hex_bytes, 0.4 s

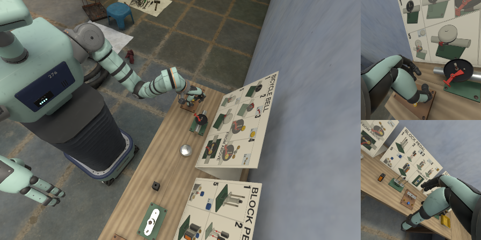R -261 405 59, 0 100 0, 84 0 -54, 81, tips 13 -10 103, 18 89 104, 3 90 105. L 120 660 442, 15 97 -18, -88 5 -48, 14, tips 14 -20 91, 14 -58 92, 5 -37 62. Base. Camera 751, 6 88 47, 100 -7 0

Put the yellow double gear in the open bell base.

8057FF7FF8008008000008008008008008008008008008005B06DB8C273E696CB8D19800800800800800800800802812800800800
